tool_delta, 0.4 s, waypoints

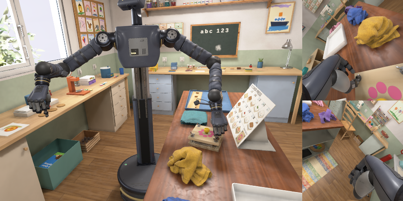R -502 335 805, -1 100 0, 6 0 -100, 0, tips 21 44 80, 17 48 125, 6 43 74, -10 40 66, -22 39 60. L 326 542 898, 9 100 -1, 13 0 99, 8, tips 15 -30 124, 15 -64 125, 7 -43 73, -10 -41 64, -22 -40 58. Base. Camera 629, -2 34 94, 100 5 0

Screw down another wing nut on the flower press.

R500500500t500500500i500500500m500500500r500499501l500500500 L497500490499515407492t501487497i503512497m499500498r500500499l501501500 B500500500
